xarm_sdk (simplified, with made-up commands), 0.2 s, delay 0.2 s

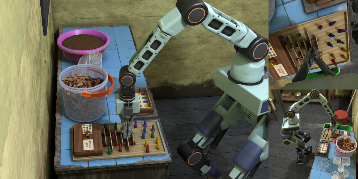R 527 -128 40, -1 0 -100, -93 37 1, 2. Base. Camera 1174 1014 1109, -43 -72 -54, -87 49 3
arm.set_servo_cartesian([526.9, -127.6, 39.7, 179.6, 0.1, -111.9])
arm.set_gripper_position(12)
base.move(0.0, 0.0, 0.0)

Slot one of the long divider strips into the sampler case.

arm.set_servo_cartesian([525.9, -128.2, 74.2, 179.7, 0.1, -112.0])
arm.set_gripper_position(0)
base.move(-0.1, 0.1, 0.0)
